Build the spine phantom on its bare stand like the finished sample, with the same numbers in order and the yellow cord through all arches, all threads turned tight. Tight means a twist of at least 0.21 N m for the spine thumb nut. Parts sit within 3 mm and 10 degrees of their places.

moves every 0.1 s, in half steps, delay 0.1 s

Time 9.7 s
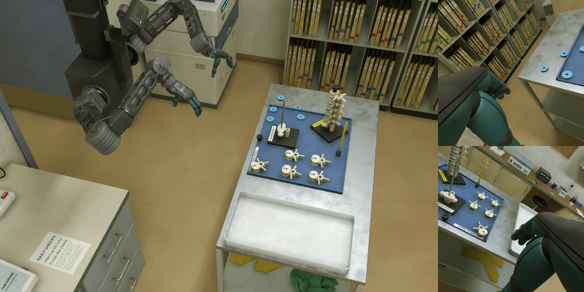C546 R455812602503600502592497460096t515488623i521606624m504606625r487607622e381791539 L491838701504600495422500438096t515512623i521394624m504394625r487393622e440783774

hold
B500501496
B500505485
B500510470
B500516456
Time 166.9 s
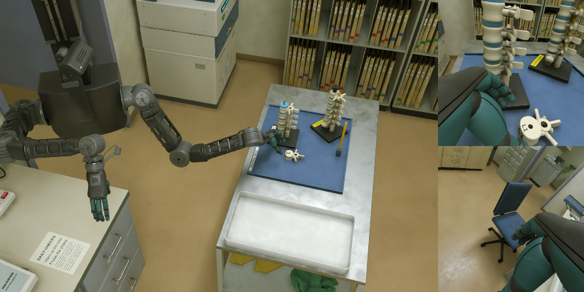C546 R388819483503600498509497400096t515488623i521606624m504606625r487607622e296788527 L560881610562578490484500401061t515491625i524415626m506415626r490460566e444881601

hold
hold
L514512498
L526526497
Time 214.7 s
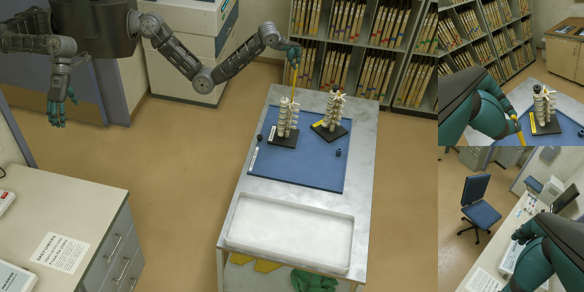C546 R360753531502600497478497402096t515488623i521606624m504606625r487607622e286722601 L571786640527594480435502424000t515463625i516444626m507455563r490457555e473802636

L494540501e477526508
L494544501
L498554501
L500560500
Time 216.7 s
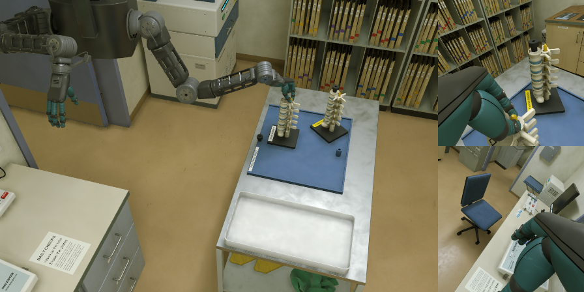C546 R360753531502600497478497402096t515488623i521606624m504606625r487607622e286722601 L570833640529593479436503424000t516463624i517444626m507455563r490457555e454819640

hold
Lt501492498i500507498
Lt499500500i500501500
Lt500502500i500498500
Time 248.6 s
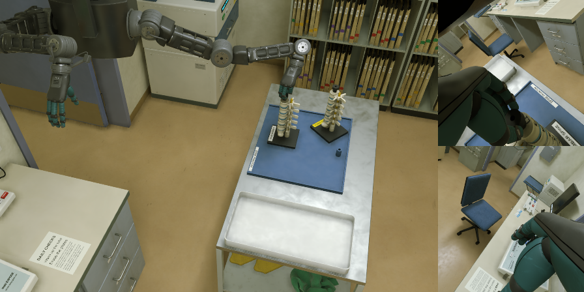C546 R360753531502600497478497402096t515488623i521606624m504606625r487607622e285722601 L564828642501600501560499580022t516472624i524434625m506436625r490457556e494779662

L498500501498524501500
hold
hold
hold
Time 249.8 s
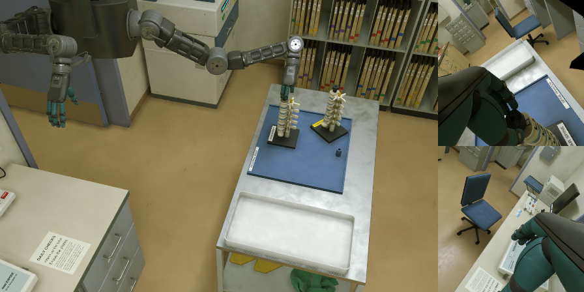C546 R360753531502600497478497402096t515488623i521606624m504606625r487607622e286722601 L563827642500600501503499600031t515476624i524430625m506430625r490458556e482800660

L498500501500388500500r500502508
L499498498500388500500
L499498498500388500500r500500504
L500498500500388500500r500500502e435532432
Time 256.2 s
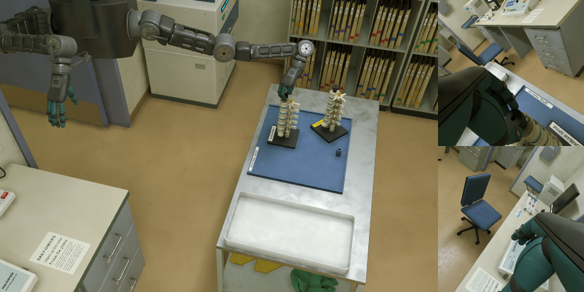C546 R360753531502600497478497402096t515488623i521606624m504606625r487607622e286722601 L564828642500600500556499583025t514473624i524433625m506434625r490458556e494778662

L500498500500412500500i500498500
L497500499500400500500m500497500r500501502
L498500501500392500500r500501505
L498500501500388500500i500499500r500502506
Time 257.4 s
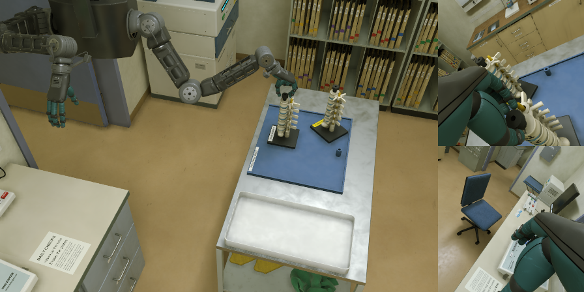C546 R360753531502600497478497402096t515488623i521606624m504606625r487607622e286722601 L563827642500600499403500477033t515477625i523429625m506430625r490460566e456812628

L502498499503388501500
L503498501503388501500
L503498501503388501500
L504498500503386501500
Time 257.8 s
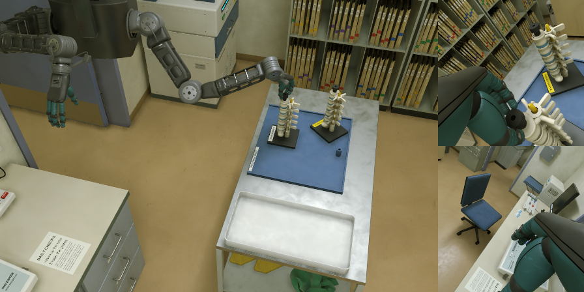C546 R360753531502600497478497402096t515488623i521606624m504606625r487607622e286722601 L563827642500600499441499419033t515477625i523429625m506430625r490460566e459805621

L503498501503386501500
L501500502503392501500
L501502502502398499500
L501502502500408500500
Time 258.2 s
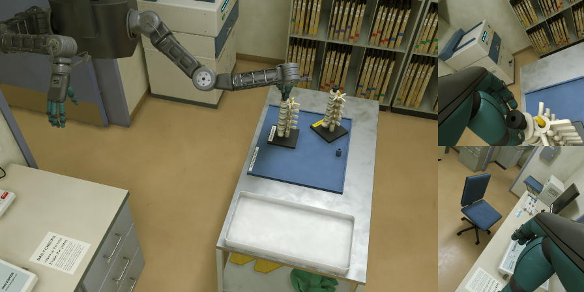C546 R360753531502600497478497402096t515488623i521606624m504606625r487607622e285722601 L563828642500600500526500403033t515477625i523429625m506430625r490460566e479784623

L501502502500422500500
L500502500500442500500
L499502498500470500500
hold
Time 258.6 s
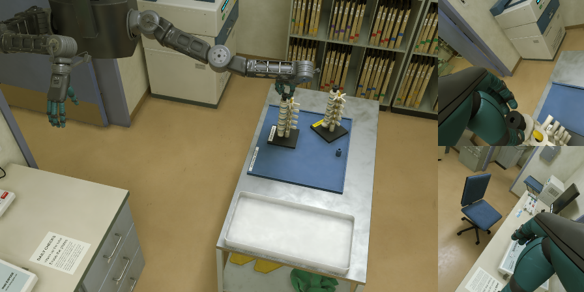C546 R360753531502600497478497402096t515488623i521606624m504606625r487607622e285722601 L564828643500600501564501423033t515477625i523429625m506430625r490460566e491771635

hold
hold
L501500497500502500500t500494500i500504500m500505500
L501502497500504500500
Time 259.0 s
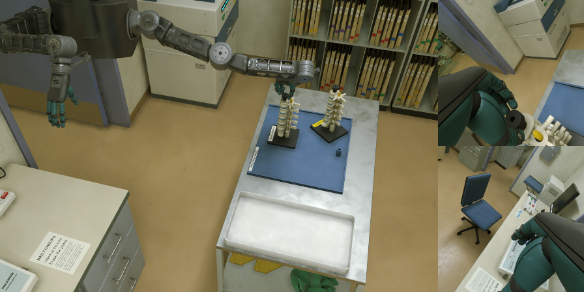C546 R360753531502600497478497402096t515488623i521606624m504606625r487607622e286722601 L564828643500600501564501423031t515476625i523430625m506430625r490460566e491770635

L499502498500508500500t500494500i500504500m500505500
L500502500500516500500i500504500m500501500
L500502500500530500500t500499499i500505500
L500500500500548500500t500495499i500501500m500503499
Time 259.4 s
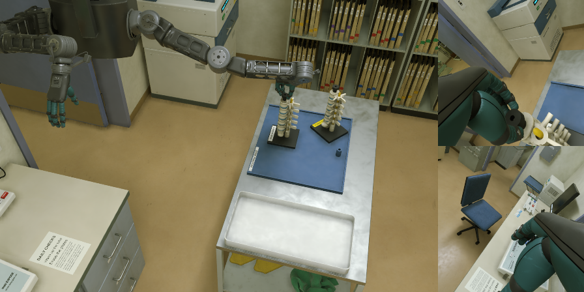C546 R360753531502600497478497402096t515488623i521606624m504606625r487607622e286722601 L564828642500600500557500418024t515473625i524434626m506433626r490460566e489773633

L499502498499572498500t500489497i500502499m500506498r500500498
L499502498499592498500t500484496i499505498m500508497r500500497
L497500499500606500500i499506498m500508497
L498500501500610500500r500500497
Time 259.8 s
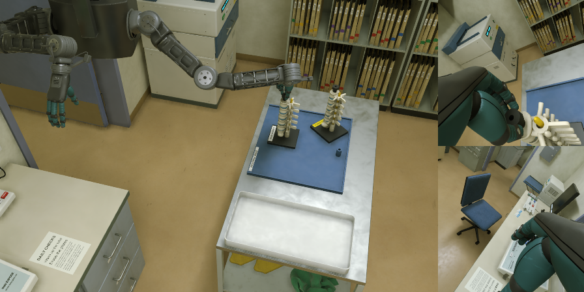C546 R360753531502600497478497402096t515488623i521606624m504606625r487607622e286722601 L564828642500600499494499400022t516470624i524434625m506434626r490460563e471793621

L498500501502612499500r500500497
L498500501502614499500
L499500503500614500500r500500497
L501500502500612500500
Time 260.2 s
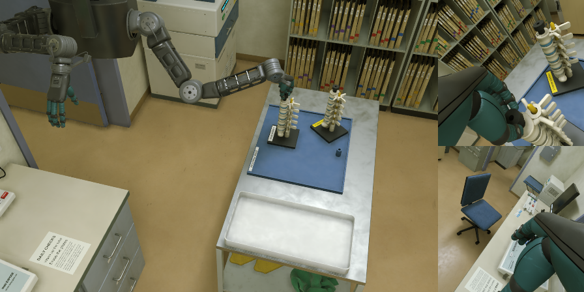C546 R360753531502600497478497402096t515488623i521606624m504606625r487607622e286722601 L563828642500600500430500429022t516470624i523434625m506434625r490460561e460804621

L501500502500612500500r500499497
L501500502499612498500
L501500502499612498500
L503500501500614500500t499486496r500499499
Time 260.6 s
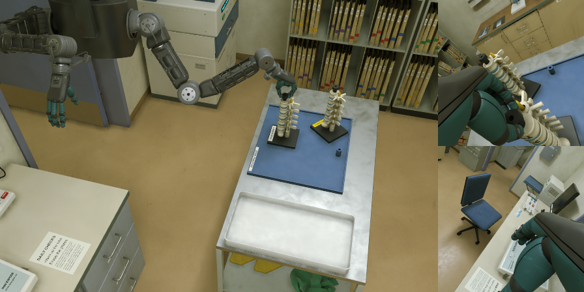C546 R360753531502600497478497402096t515488623i521606624m504606625r487607622e285722601 L563828642501600501401500512021t516471625i523434625m506434625r490459557e457812631

L503500501498614501500
L503500501498614501500
L504500500498614501500r500499499
L504498498499614503500
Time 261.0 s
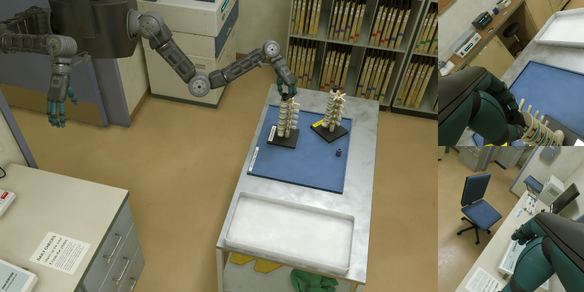C546 R360753531502600497478497402096t515488623i521606624m504606625r487607622e285722601 L563828642501600501441500581022t516471625i523435625m506435625r490458556e470810646

L504498498499614503500
L504498498498612501500
L504498498498606501500
L503498497498600501500t497485496
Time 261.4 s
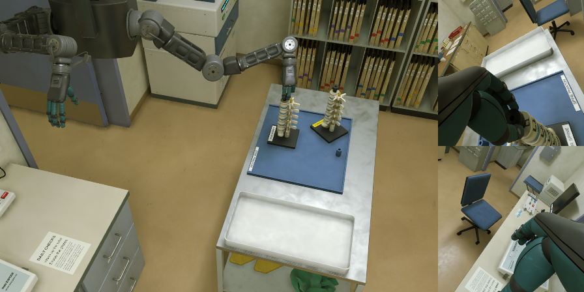C546 R360753531502600497478497402096t515488623i521606624m504606625r487607622e285722601 L564828643501600501517499599022t517471625i524435625m506435625r490457556e485796659

L503498497499590503500
L501498497501574502500
L501498497500552500500
L498498496500526500500t496486496
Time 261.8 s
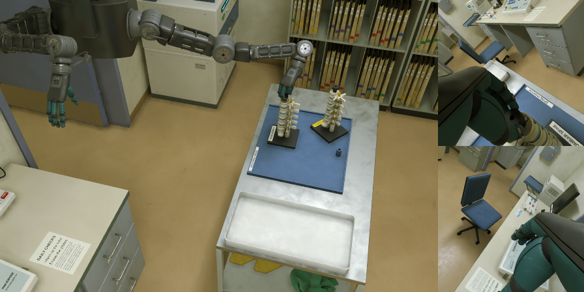C546 R360753531502600497478497402096t515488623i521606624m504606625r487607622e285722601 L564828643501600500565499576022t517471625i524434625m506435625r490457556e495776662

hold
hold
L501500497500500500500
hold
hold
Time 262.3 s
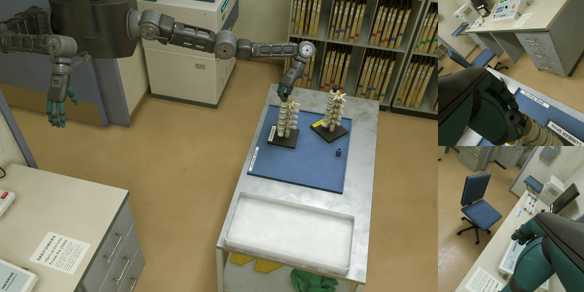C546 R360753531502600497478497402096t515488623i521606624m504606625r487607622e286722601 L564828643502600500568499573022t517471625i524434625m506434625r490457556e496774662

Lt495486496
Lt495487496
L498498496501496502500t498494498i500503499m500503499
L498496496501492502500t501500500i500499500m500499500
L499496494499478503500t500502500i500497500m500498500
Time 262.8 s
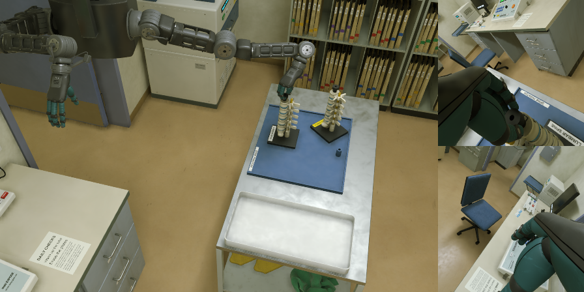C546 R360753531502600497478497402096t515488623i521606624m504606625r487607622e286722601 L564828642502600500567499574023t516472625i524434625m506434625r490457556e495776662

L500496496500460504500t500504500i500495500m500496500
L497496499502438504500i500496500m500496500
L498496501501418502500i500499500
L496500500500404500500t500502500r500501502
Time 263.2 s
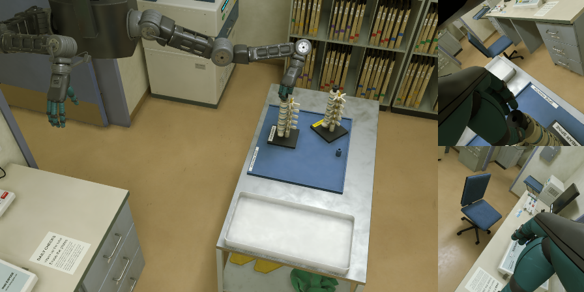C546 R360753531502600497478497402096t515488623i521606624m504606625r487607622e286722601 L564827642500600500538500593031t517476625i524430625m506430625r490457556e488792661

L498500501500394500500t499502500r500501504
L498498501501390502500e427576445
L500498500501388502500t499500500i500499500r500501504
L499498498502388499500r500501504
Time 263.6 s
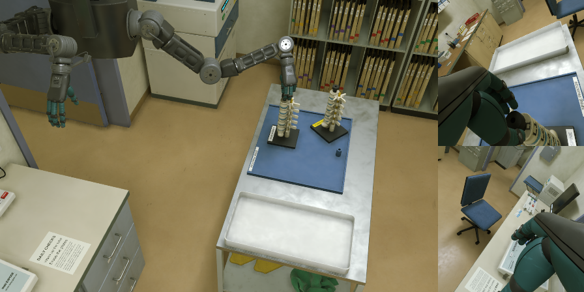C546 R360753531502600497478497402096t515488623i521606624m504606625r487607622e286722601 L563827642500600500462500593033t516478625i524430625m506429625r490458559e473808651

L499498498502388499500r500501505e431536432
L500498500500388500500
L502498499500388500500t499500500r500500503
L500500500503388501500
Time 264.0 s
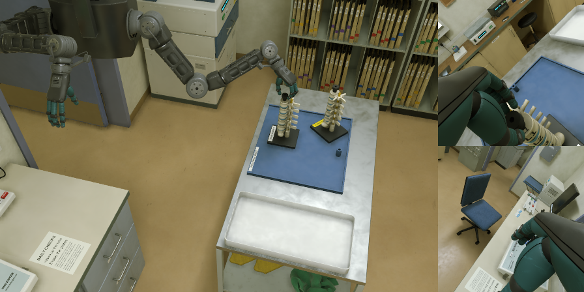C546 R360753531502600497478497402096t515488623i521606624m504606625r487607622e286722601 L563827642500600500411500545033t516477625i524429625m506429625r490460564e462814640

L501500497503388501500
L503498497503388501500
L502500499503388501500
L502500499503388501500
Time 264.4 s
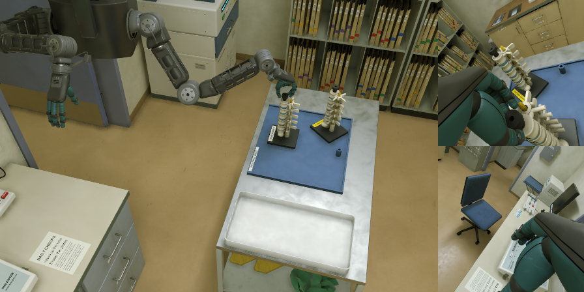C546 R360753531502600497478497402096t515488623i521606624m504606625r487607622e286722601 L563827641500600499410499456033t515477625i524429625m506429625r490459566e456809624

L502500499503388501500
L503498501503386501500e563438490
L503498501503386501500
L501500502503390501500
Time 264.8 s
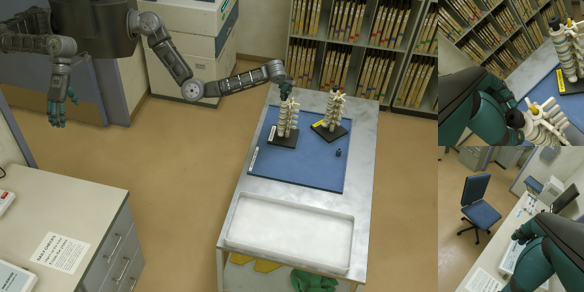C546 R360753531502600497478497402096t515488623i521606624m504606625r487607622e285722601 L563827641500600499461499408034t515477625i524429625m506428626r490459566e464800620

L502500499503398501500
L503500501500404500500
L501502502500418500500
L500504500500432500500
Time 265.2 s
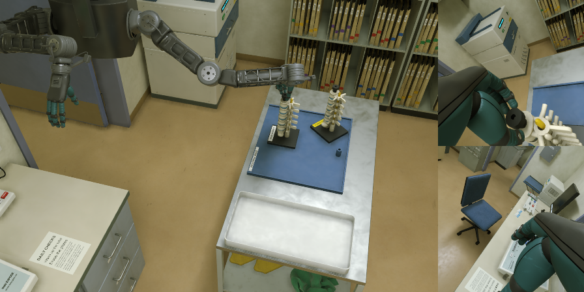C546 R360753531502600497478497402096t515488623i521606624m504606625r487607622e285722601 L563828642500600500535500406033t515477625i524429625m506429625r490459566e482782625

L499502498500458500500
L500500500500482500500
hold
hold
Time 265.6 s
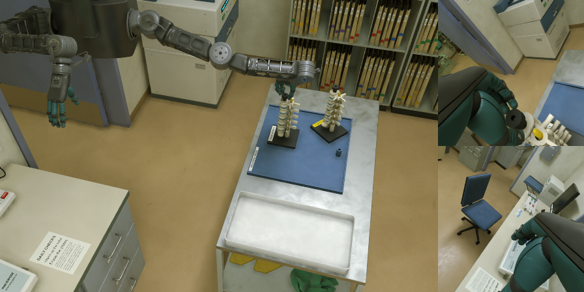C546 R360753531502600497478497402096t515488623i521606624m504606625r487607622e285722601 L563828642500600501564501423033t515477625i524429625m506429625r490459566e491770636

hold
hold
L498502501498502501500t500494500i500504501m500505500
L499502503498506501500
L499502503500510500500t500494500i500505500m500505500
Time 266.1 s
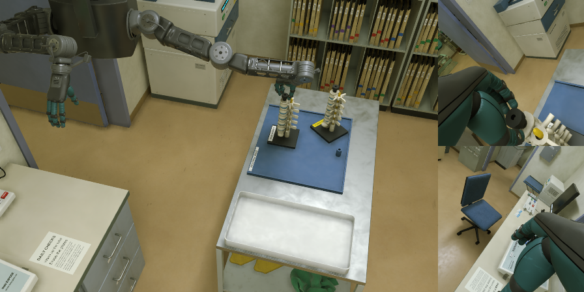C546 R360753531502600497478497402096t515488623i521606624m504606625r487607622e285722601 L563828642500600500563500423029t515475625i524431626m506432625r490459566e490771635

L501500502502514499500t500494500i500507500m500505500
L501500502500530500500t500499500i500507500m500505500
L501500502500548500500t500496499i499502499m500501499
L500502500499572498500t501490497i499504498m500503498r500500498
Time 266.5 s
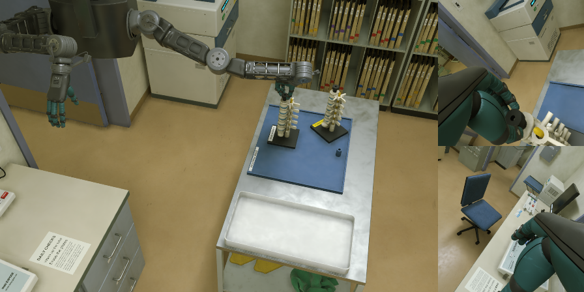C546 R360753531502600497478497402096t515488623i521606624m504606625r487607622e286722601 L563828642500600500553500415023t514473625i524435627m506435626r490459566e487776631

L499502498499592498500t502484495i499506497m500505497r500500497e417592449
L498500501502604499500t502484495i499508497m500507497
L500500500502610499500r500500497
L500500500500614500500t501486496r500500497
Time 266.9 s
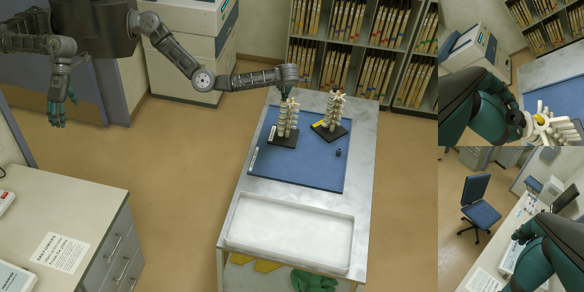C546 R360753531502600497478497402096t515488623i521606624m504606625r487607622e286722601 L563828642500600500485500401021t515471624i524434625m506436625r490459563e467798621

L500498500499614498500
L500498500499612498500r500500497
L500500500500612500500e468544532
L500500500500612500500
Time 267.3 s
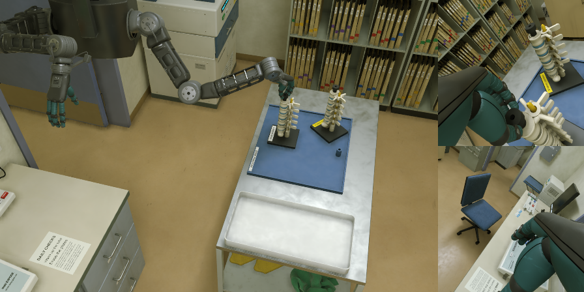C546 R360753531502600497478497402096t515488623i521606624m504606625r487607622e286722601 L563828642500600500417500444021t515471624i524434625m507435625r490459559e456809624

L500500500499614498500i499509498r500499498
L500498500499614498500
L500498500500614500500
L501500497498614501500r500499499
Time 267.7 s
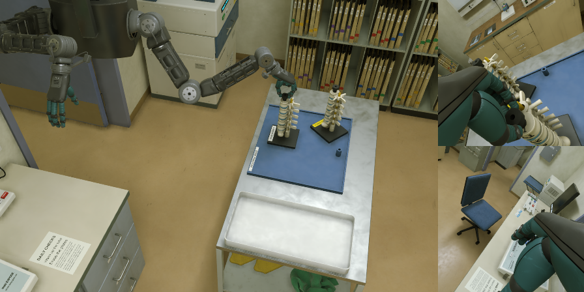C546 R360753531502600497478497402096t515488623i521606624m504606625r487607622e285722601 L563828643501600501403500522021t515470624i524434625m507435625r490458557e460813636

L501500497498614501500
L499498498498614501500
L499498498498612501500
L499498498498612501500
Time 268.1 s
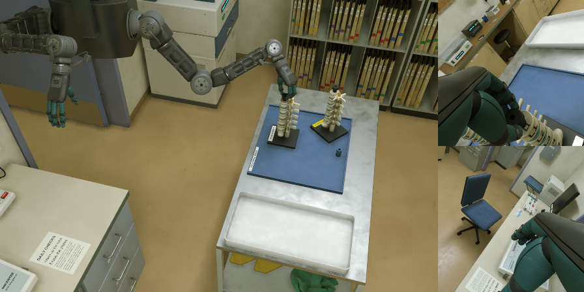C546 R360753531502600497478497402096t515488623i521606624m504606625r487607622e285722601 L563828643501600501442499581021t515471624i524434625m507435625r490458557e470810647

L499498498498612501500
L499498498498608501500
L497498499498600501500
L497498499500588500500
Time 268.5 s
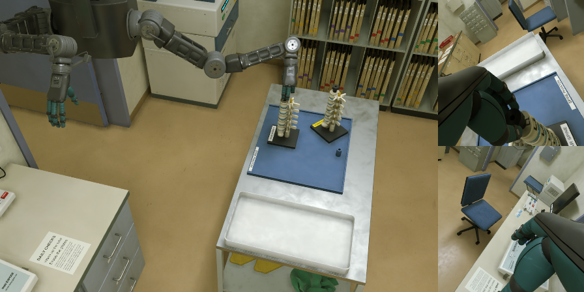C546 R360753531502600497478497402096t515488623i521606624m504606625r487607622e285722601 L564829642501600500527500596021t515471624i524434625m507435625r490458556e488791662

L499498498500572500500
L498498501501552502500
L498498501501526502500
hold
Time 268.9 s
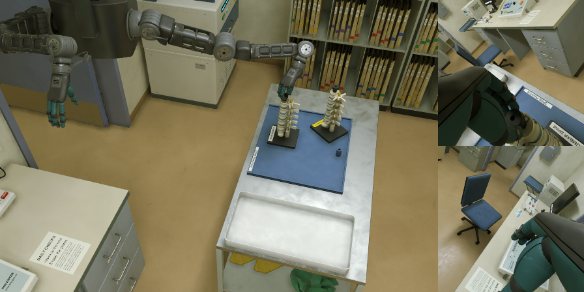C546 R360753531502600497478497402096t515488623i521606624m504606625r487607622e285722601 L564829642500600500567500574021t515471624i524435625m506436625r490458556e496772662

hold
hold
L499498503502494499500t501492498i499504499m500503499
L499498503502488499500t500499500i500501500m500501500
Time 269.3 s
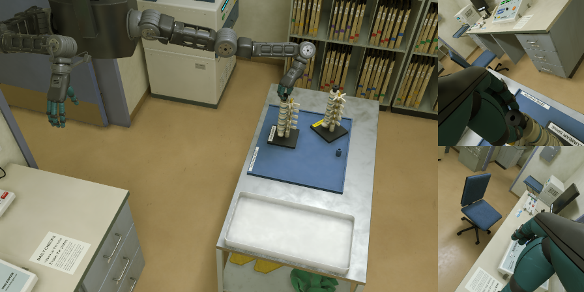C546 R360753531502600497478497402096t515488623i521606624m504606625r487607622e285722601 L564829642500600500568500573021t515472624i524435625m506436625r490458556e496772662

L499496503502472499500t500502500i500498500m500498500
L501496502501452502500t501504500i500496500m500496500
L499498503501428502500t501505500i500495500m500495500r500501502e454594485
L500498500500410500500m500496500r500501505
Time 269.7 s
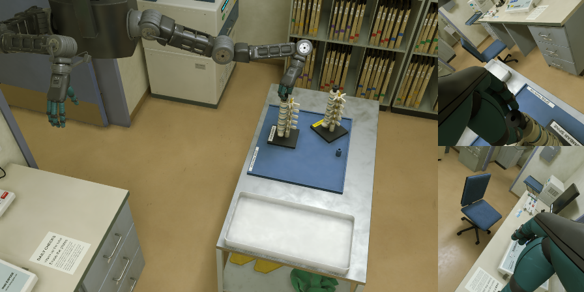C546 R360753531502600497478497402096t515488623i521606624m504606625r487607622e286722601 L564828643500600500547500588028t515475625i524432626m506432625r490458557e490788662

L497502499500398500500t500502500r500501505
L498502501501392502500r500501506
L498500501501388502500r500501505e428570440
L500498500500388500500i500501500
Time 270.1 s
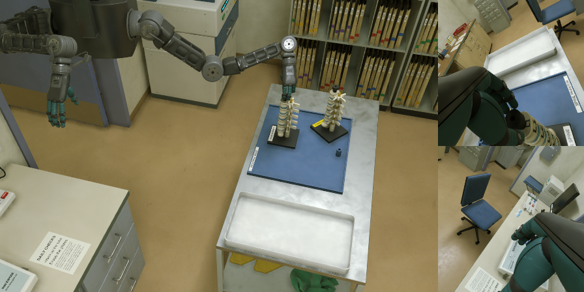C546 R360753531502600497478497402096t515488623i521606624m504606625r487607622e286722601 L563828643500600500474500597034t515478625i524429626m507429626r490459563e475807652

L499498498502388499500
L499498498502388499500
L499498498500388500500t500499500e439516431
L499500498500388500500
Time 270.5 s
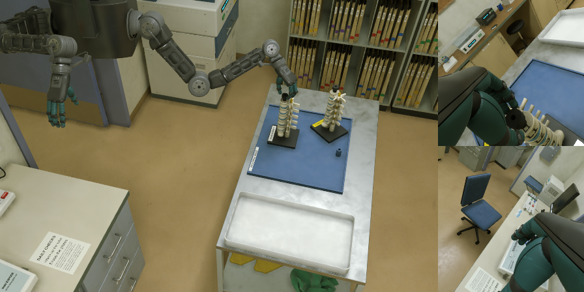C546 R360753531502600497478497402096t515488623i521606624m504606625r487607622e286722601 L563828643500600500417500555034t515478625i524430626m507429626r490460566e464813642

L502498499502388499500
L502500499503388501500
L502500499503388501500
L503500497503388501500
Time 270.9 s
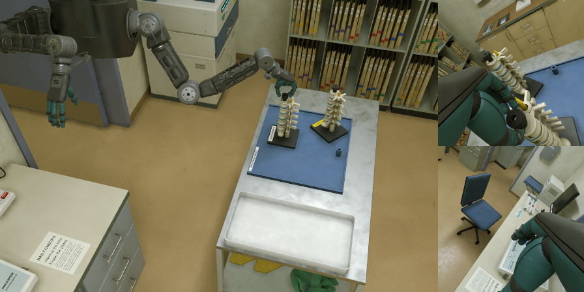C546 R360753531502600497478497402096t515488623i521606624m504606625r487607622e285722601 L563828643500600499405500467033t515477625i524430626m507429626r490460566e456810625

L502498499503388501500e535456469
L502498499503388501500
L503498501503386501500
L503498501503386501500
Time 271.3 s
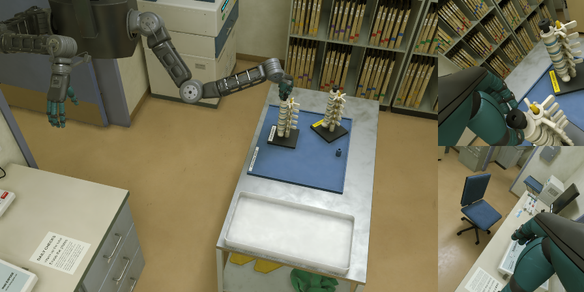C546 R360753531502600497478497402096t515488623i521606624m504606625r487607622e286722601 L563828642500600500459500409033t515477625i524430626m507429626r490460566e465799620

L503500501502390499500
L501502502500394500500
L500502500500416500500
L500500500500450500500
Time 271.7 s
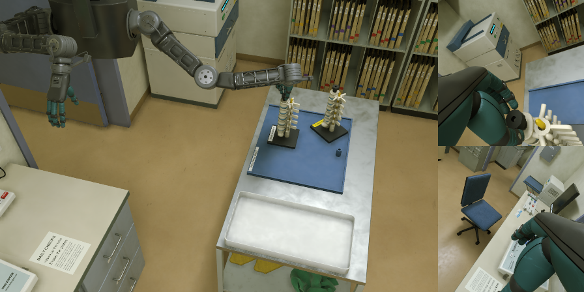C546 R360753531502600497478497402096t515488623i521606624m504606625r487607622e285722601 L563828642500600500528500404033t515477625i524430626m507429626r490460566e479785624

L499504498500478500500
hold
hold
hold
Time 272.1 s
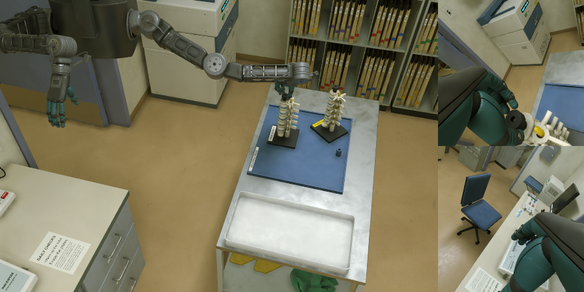C546 R360753531502600497478497402096t515488623i521606624m504606625r487607622e285722601 L563828643500600501550500413033t515477625i524430626m507429626r490460566e485778628

hold
L500500500500502500500t500495500i500506500m500506500
L500502500500506500500
L499502498500510500500t500495500i500507500m500506500
L499502498500514500500t500500499i500507500m500506500
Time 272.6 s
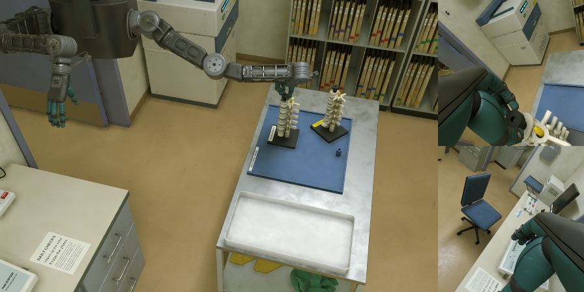C546 R360753531502600497478497402096t515488623i521606624m504606625r487607622e286722601 L563828643500600500548500412026t515474625i524434626m507433626r490460566e485778628

L500502500500530500500t500494499i499504499m500503499
L500502500500550500500t501483495i498508497m499507496r500500498
L499502498500576500500t502472490i497512495m499511494r500500497
L499502498500600500500t501471489i498514494m499512494
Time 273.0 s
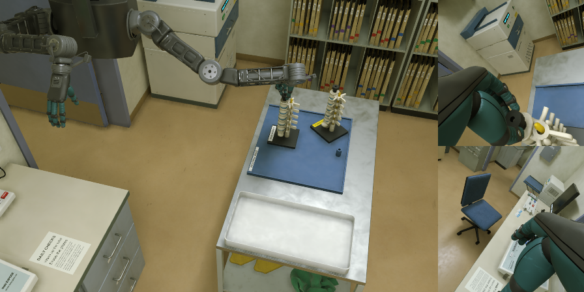C546 R360753531502600497478497402096t515488623i521606624m504606625r487607622e286722601 L563828642500600500521500402021t517472624i524436626m506436625r490460565e475789622

L497500499500612500500i498515495m500513495r500500497
L498500501500614500500t499474490r500500497
L500500500500612500500
L500500500500608500500t497474491r500500497
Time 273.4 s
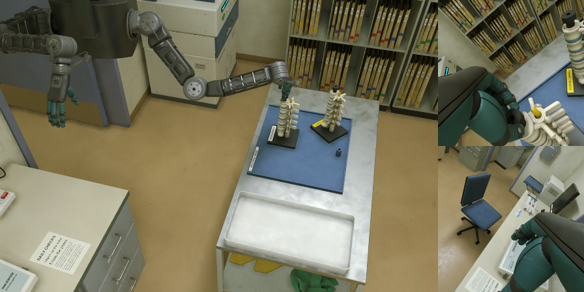C546 R360753531502600497478497402096t515488623i521606624m504606625r487607622e286722601 L563828642500600500454500411020t518471624i524436626m506436625r490460561e463802620

L500500500499588498500
L500500500499566498500r500499497
L500500500500554500500
L500500500500548500500t495474490m500512495
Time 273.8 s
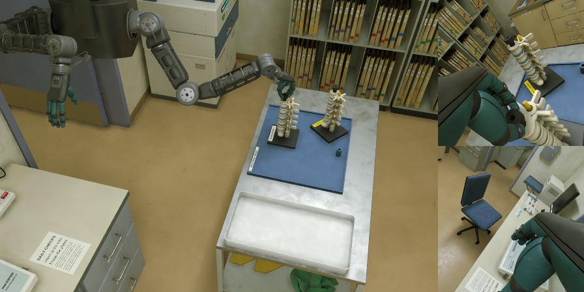C546 R360753531502600497478497402096t515488623i521606624m504606625r487607622e286722601 L563828642500600500408500461020t519471624i524435626m506437625r490459557e455810625

L500500500500536500500r499499499
L500500500500524500500
L500500500500518500500t493474490r500499499
L500500500500518500500
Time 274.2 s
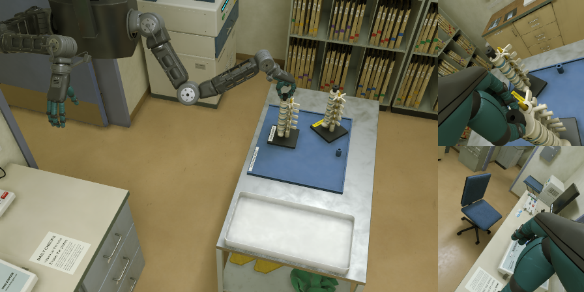C546 R360753531502600497478497402096t515488623i521606624m504606625r487607622e286722601 L563828643500600500401500483020t520471624i524435626m506437625r489458556e456812627

L500500500500518500500
L500500500500518500500t492474490r500499500
L500500500500518500500
L500500500500518500500t490474489m500511495
